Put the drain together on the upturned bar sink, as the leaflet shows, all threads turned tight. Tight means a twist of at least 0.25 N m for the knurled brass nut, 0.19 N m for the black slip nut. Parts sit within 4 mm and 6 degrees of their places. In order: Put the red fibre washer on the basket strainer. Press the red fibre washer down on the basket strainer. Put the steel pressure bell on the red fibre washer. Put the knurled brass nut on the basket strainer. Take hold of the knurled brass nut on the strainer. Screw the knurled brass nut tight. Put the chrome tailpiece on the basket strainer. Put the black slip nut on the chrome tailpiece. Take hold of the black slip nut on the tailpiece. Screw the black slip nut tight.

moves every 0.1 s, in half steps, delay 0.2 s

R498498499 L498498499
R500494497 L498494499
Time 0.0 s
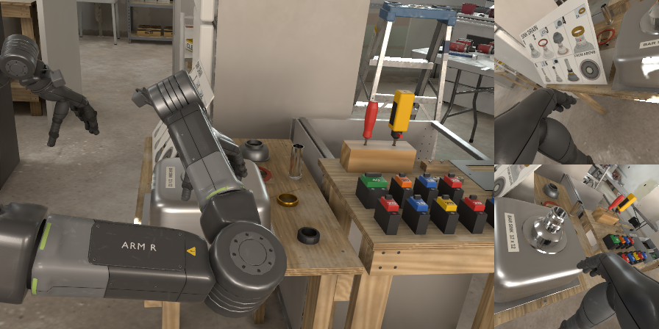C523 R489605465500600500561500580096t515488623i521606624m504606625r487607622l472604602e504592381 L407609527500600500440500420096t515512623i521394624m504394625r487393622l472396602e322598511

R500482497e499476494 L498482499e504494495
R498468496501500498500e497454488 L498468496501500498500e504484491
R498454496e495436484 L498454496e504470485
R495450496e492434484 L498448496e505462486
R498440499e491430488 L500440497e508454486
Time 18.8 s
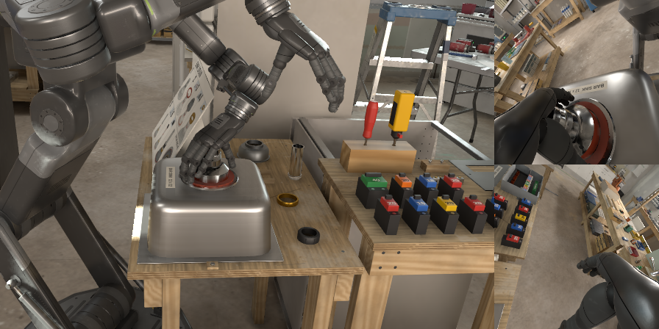C523 R527556455500600500595500469096t515488623i521606624m504606625r487607622l472604602e443531416 L487619510499600499580502560096t515522619i521386620m504386622r488388619l473396603e495581598

Lr500499500l499496497
Lt500499500
Lt501500500
Lt500500501
Lt499500500
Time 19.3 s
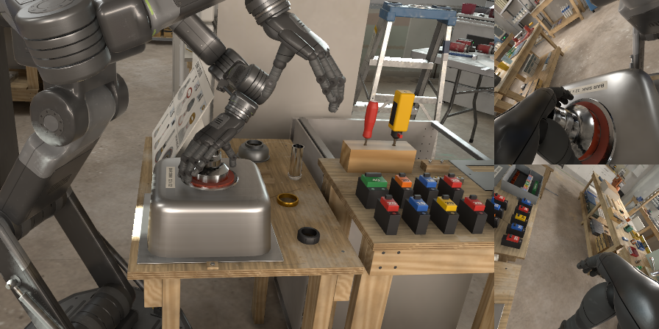C523 R527556455500600500595500469096t515488623i521606624m504606625r487607622l472604602e443531416 L487619510499600499580502560096t515521617i521385618m504384620r488384616l472387596e495581597

Lt499500500
L499484502
L499460502
L499430502500498500500
L499410502
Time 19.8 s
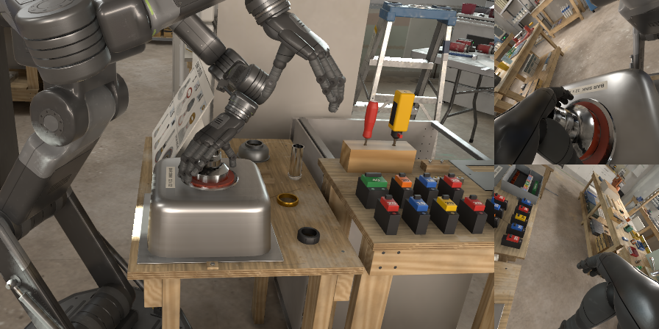C523 R527556455500600500595500469096t515488623i521606624m504606625r487607622l472604602e443531416 L487618510499600499580502560096t515521618i521385618m504384620r488384616l471387596e495581597

L502402514500494500500t500495503i500504503m500506504r500506504l500506504e530462503
L509404532500490500500t500489506i500509506m500512505r500512505l501510507
L515426562500482500500i500511506m500513504r500513504l501510506
L524452591500478500500t500488504i500514504m500512502r500512502l501509506
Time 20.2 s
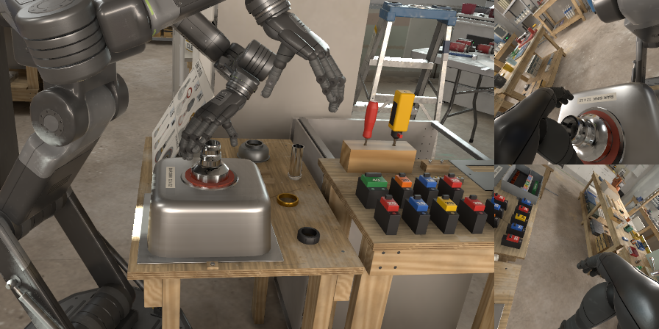C523 R527556455500600500595500469096t515488623i521606624m504606625r487607622l472604602e443531416 L487603511499600499579502562096t515521618i521386619m504386621r488385617l471388597e500576597

L530482616502474501500t500489502i500513502m500511501r500510501l500507504
L533504621502472501500i500510500m500505500r500506500l500504502
L532518620502468501500t500497500i500505499m500504500r500505500l500503502
L533528618501466498500t500497500m500504500r500504500l500504502
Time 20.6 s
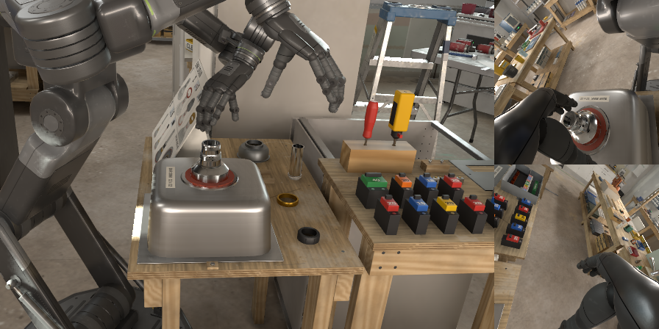C523 R527556455500600500595500469096t515488623i521606624m504606625r487607622l472604602e443531416 L492593526499600498569502572089t515506625i521403627m504402626r488401622l472401605e500571613

L530536616501466498500t500497500
L531540614500466500500i500502500m499500500
L529542613502466501500t501489501i500507500m500502500
L532546613503464500500t500501500i500499500m500501500
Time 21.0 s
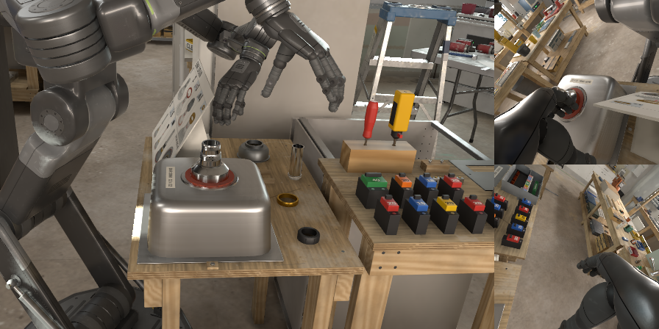C523 R527556455500600500595500469096t515488623i521606624m504606625r487607622l472604602e443531416 L498597549500600499552501585078t515500625i521408626m504407626r488407622l472405607e488567639

L531548611501464498500t500493500i500502500m500503500
L529550610501464498500t500504499i500497500m500499500
L529552610501466498500
L530554609503466500500
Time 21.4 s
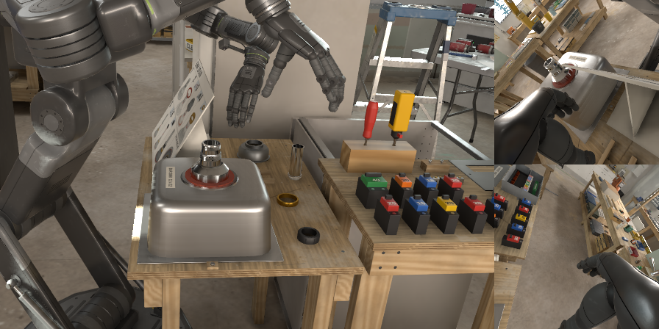C523 R527556455500600500595500469096t515488623i521606624m504606625r487607622l472604602e443531416 L504606571500600499530501595072t515496625i521410626m504409626r488407622l472406607e474555658

L530554609502468501500
L529556607500470500500
L530556606501472498500
L528558605501474498500
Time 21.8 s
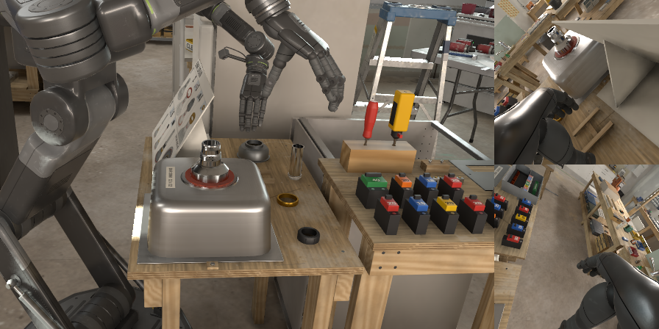C523 R527556455500600500595500469096t515488623i521606624m504606625r487607622l472604602e443531416 L509617592500600500508500600075t515498624i521409626m504408626r488407622l472406607e466539667

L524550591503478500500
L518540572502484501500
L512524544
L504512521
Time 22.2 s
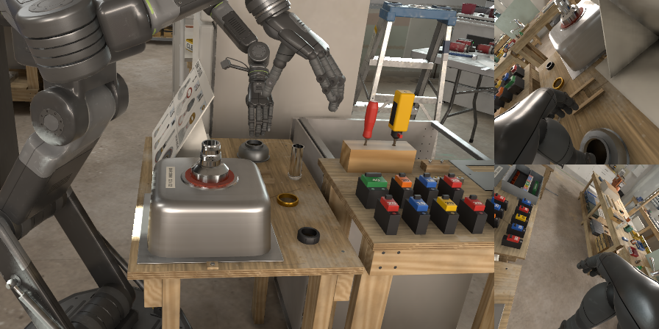C523 R527556455500600500595500469096t515488623i521606624m504606625r487607622l472604602e443531416 L515628612500600500490500600075t515498624i521409626m504408626r488407622l472406607e464533669

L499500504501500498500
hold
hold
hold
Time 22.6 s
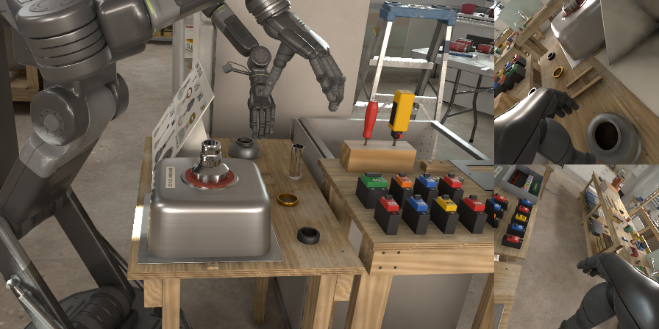C523 R527556455500600500595500469096t515488623i521606624m504606625r487607622l472604602e443531416 L517632618500600500487500599075t515498624i521409626m504408626r488407622l472406607e464534669

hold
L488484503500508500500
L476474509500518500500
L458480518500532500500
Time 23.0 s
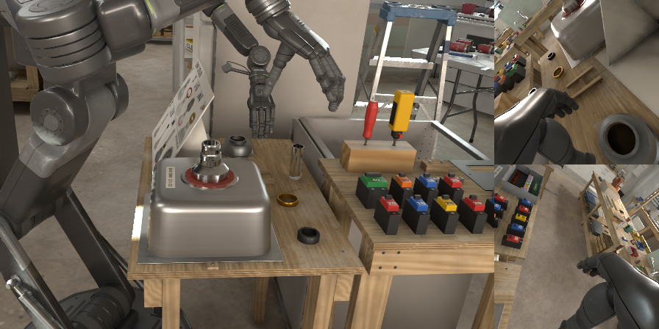C523 R527556455500600500595500469096t515488623i521606624m504606625r487607622l472604602e443531416 L516631618500600500487500599075t515498624i521409626m504408626r488407622l472406607e464534669

L445502523500538500500
L443528525500540500500
L453544522500536500500
L470554513499524502500
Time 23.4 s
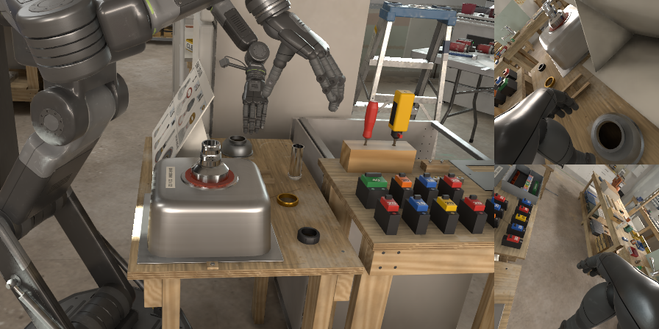C523 R527556455500600500595500469096t515488623i521606624m504606625r487607622l472604602e443531416 L510629621500600500504500600075t515498624i521409626m504408626r488407622l472406607e464527669

L488552506
L498538499
L500522497
L500508497
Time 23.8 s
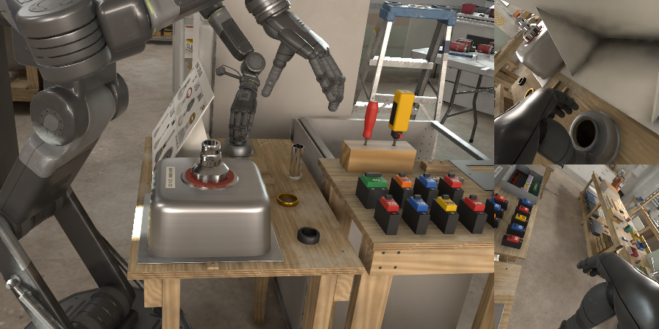C523 R527556455500600500595500469096t515488623i521606624m504606625r487607622l472604602e443531416 L503639624500600499522501598075t515498624i521409626m504408626r488407622l472406607e463536669

hold
hold
Lt500497500i500501500m500502500r500503500l500502501
Lt500492500i500506500m500508500r500508500l500508502
Lt500488500i500510500m500512500r500512500l500511502
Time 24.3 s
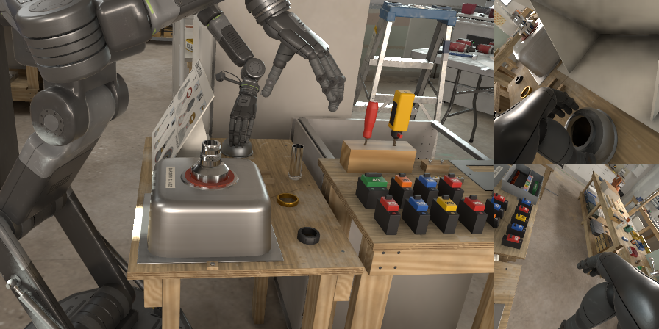C523 R527556455500600500595500469096t515488623i521606624m504606625r487607622l472604602e443531416 L503642624500600500521501598075t515498624i521409626m504408626r488407622l472406607e462540668

Lt500488500i500510500m500512500r500512500l500511501
Lt500501500i500509500m500499500r500505500l500504500
Lt500494500i500499500m500501499r500499500l500499499
Lt500493500i500498500m500501499
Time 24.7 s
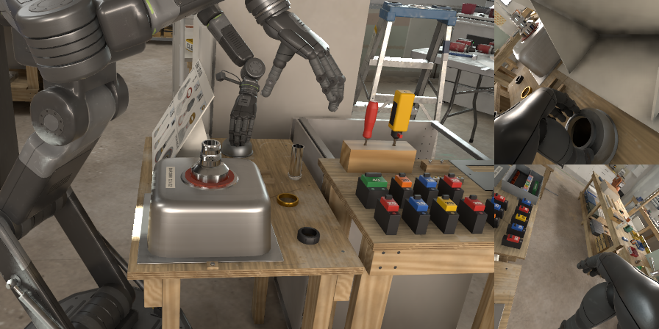C523 R527556455500600500595500469096t515488623i521606624m504606625r487607622l472604602e443531416 L504641624500600499521501598060t515491624i521418626m504415626r488419622l472418610e462540668

Lt500489499i500502499m500505499r500501500l500501500
Lt501489499i500504499r500503500
Lt501488499i500506500m500506500r500504500l500504500
Lt501487499i500507500m500506500r500503500l500503500
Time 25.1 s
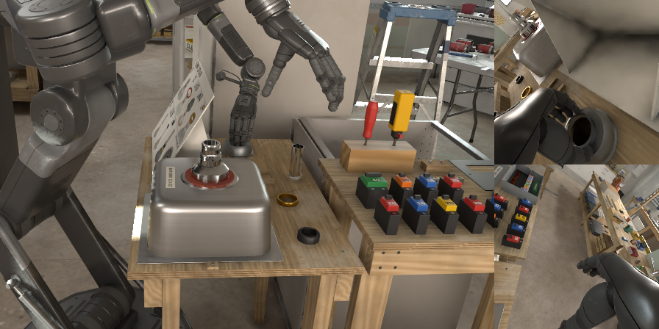C523 R527556455500600500595500469096t515488623i521606624m504606625r487607622l472604602e443531416 L504641624500600500521501598056t515487625i521418626m504416625r488419622l472417609e462539669

Lt501485498i500508499r500503500l500503500
L500494497t501484498i500509499m500506500
L501482496t501483497i500509499
L511464483501502498500t501481497i500510499m500507499r500501500l500501500
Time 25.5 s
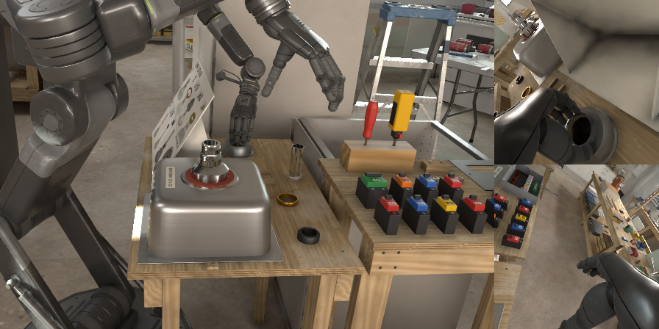C523 R527556455500600500595500469096t515488623i521606624m504606625r487607622l472604602e443531416 L504641624500600499521501598052t515486624i521419625m504419625r488424622l472422609e462539669

L523452460t501480497i499511499r500501500
L537442435500504500500t500479496i499512498m501508498r500501500l500501500
L544438416500506500500t501478496i499513499r500501500l500501500
L547434405500508500500t501477495i499514498m501509498
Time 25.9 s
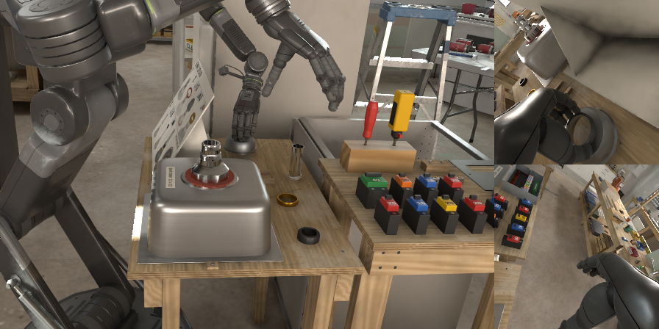C523 R527556455500600500595500469096t515488623i521606624m504606625r487607622l472604602e443531416 L507635620500600500522500597051t516485624i521419625m503419625r488425622l472423609e463537669

L541434400500508500500t501476495e528548476
L535434398500508500500t501477495
L528436398500508500500
L521436393500508500500t501478496m500508499
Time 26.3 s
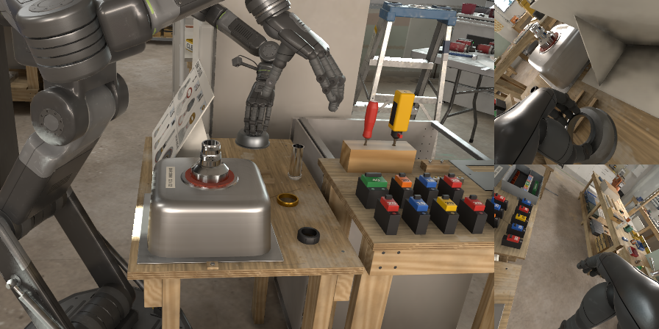C523 R527556455500600500595500469096t515488623i521606624m504606625r487607622l472604602e443531416 L516623602500600500527500596050t515484624i521420625m504419625r488426622l472424609e467545666

L514436393500510500500t500479496i499513498
L508436390498510499500
L504436390498510499500t500480497i500512499
L495438391500510500500t501481497
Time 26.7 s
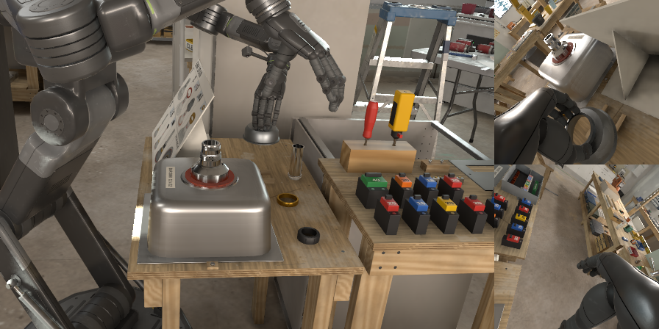C523 R527556455500600500595500469096t515488623i521606624m504606625r487607622l472604602e443530416 L520611582500600500533500594050t515485624i521420625m503419625r488426622l472424609e475554658

L488438390500510500500i500511499
L479440393500510500500m501507499
L471442393497510500500t501482497
L463444394498510499500
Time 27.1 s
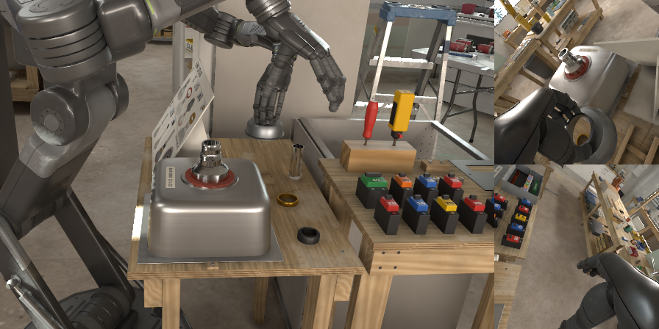C523 R527556455499600500595500469096t515488623i521606624m504606625r487607622l472604602e443530416 L520600561500600500539500592050t515485624i521420626m503419625r488426622l472424609e487562645

L458446397500510500500
L449448398500508500500
L444452399499508502500
L436458403497508500500
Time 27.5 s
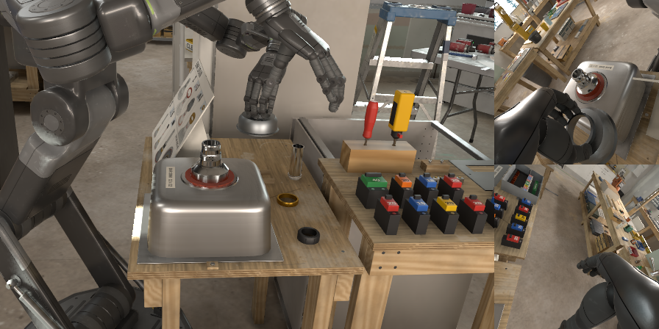C523 R527556455500600500595500469096t515488623i521606624m504606625r487607622l472604602e443530416 L513589541500600500545500589050t515485624i522420626m504419626r488426622l472424609e497565629

L430464407498508499500e531496410
L422472410498508499500
L416484416500508500500
L425502433
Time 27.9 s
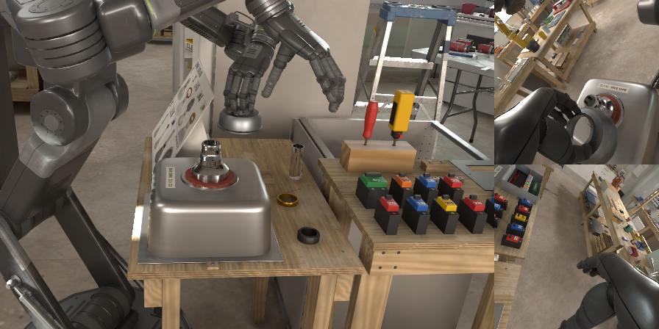C523 R527556455500600500595500469096t515488623i521606624m504606625r487607622l472604602e443530416 L501582521500600500550500587050t515485624i522420626m504419626r488426622l472424609e504565612

L444520455500504500500
L467526477
hold
L496502502497500500500
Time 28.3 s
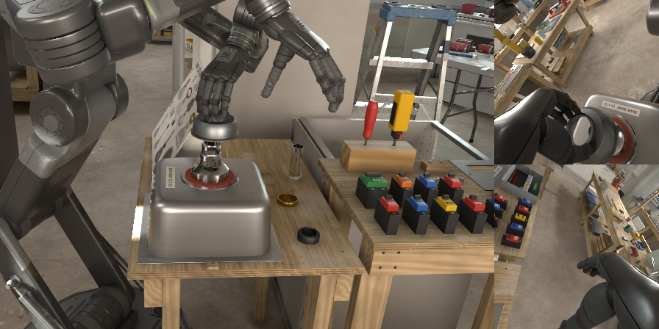C523 R527556455500600500595500469096t515488623i521606624m504606625r487607622l472604602e443530416 L489583509500600501553499585050t515485624i522420626m504419626r488426622l472424609e506567598

hold
hold
L499520504
L499544504
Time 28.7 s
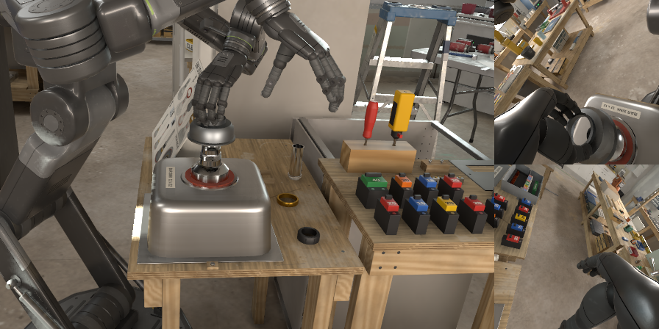C523 R527556455500600500595500469096t515488623i521606624m504606625r487607622l472604602e443530416 L488585508500600500553500585050t515485624i522420626m504419626r488426622l472424609e505568598

L498564506
L499564504
L500554503
L500542503
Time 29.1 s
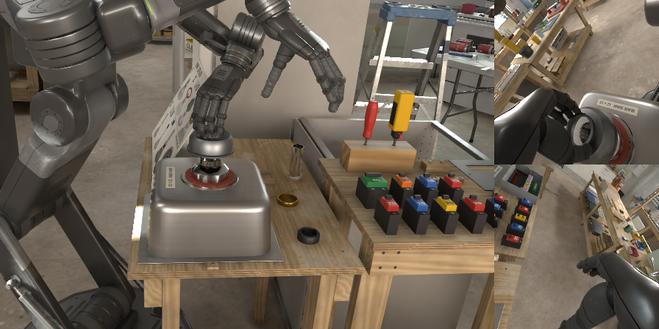C523 R527556455500600500595500469096t515488623i521606624m504606625r487607622l472604602e443531416 L488593509500600500553500585050t515485624i522420626m504419626r488426622l472424609e503571600

L499530502
L498528503
L499526502
L498526503
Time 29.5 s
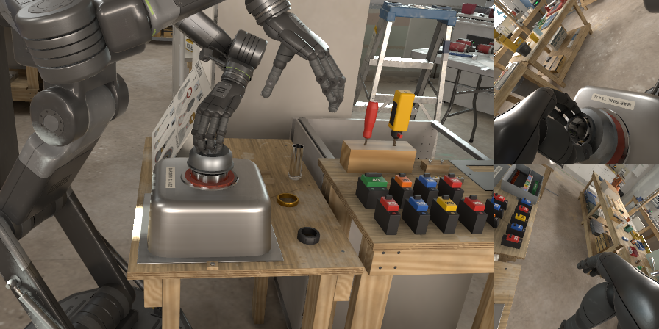C523 R527556455500600500595500469096t515488623i521606624m504606625r487607622l472604602e443531416 L488602509500600500553500585050t515485624i522420626m504419626r488426622l472424609e500575602

L499524502
L499522502
L499514502
hold
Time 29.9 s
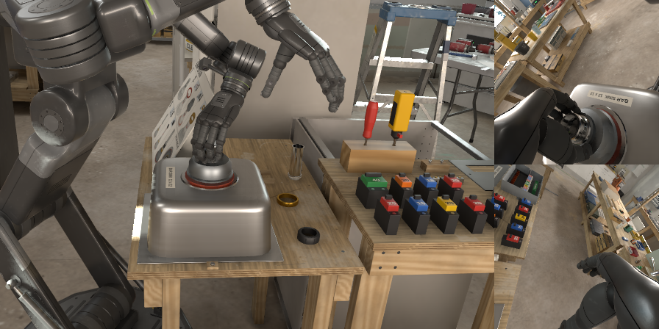C523 R527556455500600500595500469096t515488623i521606624m504606625r487607622l472604602e443531416 L488607509500600500553500585050t515485624i522420626m504419626r488426622l472424609e498577603

hold
Lt501486498i498508499m501506499
Lt500495500i499503500m500502500
Lt500501500i500499500m500499500r500499500l500499500
Lt500501500i501499500m500498500r500498500l500498500
Lt500501500i501498500m500498500r500497500l500497500
Lt500502500i500498500m500497500r500497500l500497500
Lt500507500i500495500m500494501r500493500l500493500
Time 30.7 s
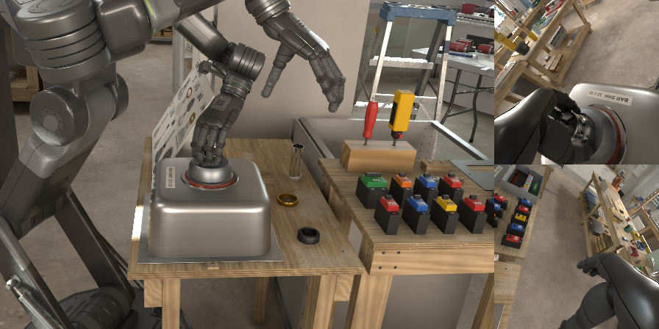C523 R527556455500600500595500469096t515488623i521606624m504606625r487607622l472604602e443531416 L488608509500600499553501585054t515487625i522418626m504418625r488424622l472422609e497578603

Lt500510500i499494500m500490501r500488500l500488499
Lt500507500m500490501
Lt500502500m500492500
L499494502m500500499
L499472502m500505500
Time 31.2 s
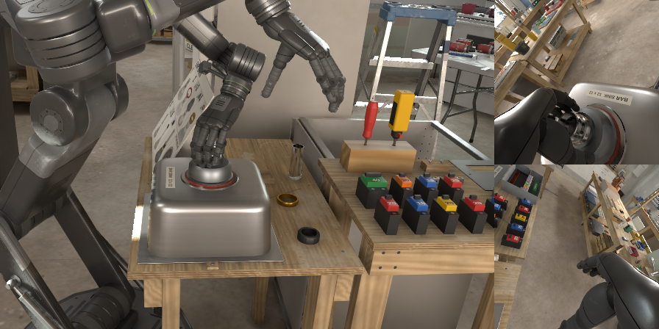C523 R527556455500600500595500469096t515488623i521606624m504606625r487607622l472604602e443531416 L488609509500600499553501585071t515496625i521412626m504408626r488413622l472410609e497578603

L500444503t500502500i500497500m500502500r500497500l500497499
L506414505
L517398513500498500500m500499500
L541408529500496500500l501501500
